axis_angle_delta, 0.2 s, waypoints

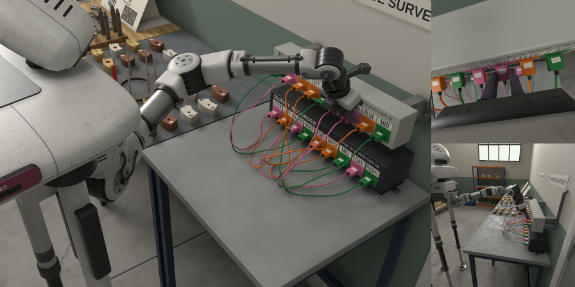R 893 -205 208, 49 -7 -87, -14 -99 -1, 24. Base. Camera -122 -757 941, 54 58 -60, 73 -68 0

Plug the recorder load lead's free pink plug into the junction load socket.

position: 1.0 0.0 -0.3; rotation: -0.39 -0.92 -0.01 1.7; gripper: 0.0
base: 0.0 0.0 0.0
